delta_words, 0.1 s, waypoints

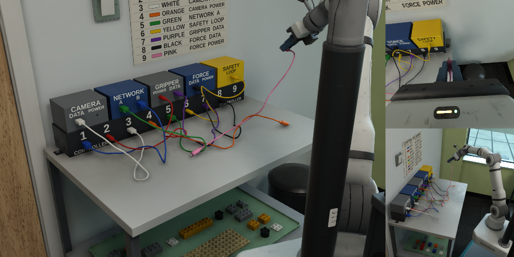R 304 350 1407, -47 68 56, 77 0 64, 10. Camera 574, -1 42 91, 100 2 0

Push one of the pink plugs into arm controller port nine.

R right 3 down 2 away 6 tipaway 0 close 10
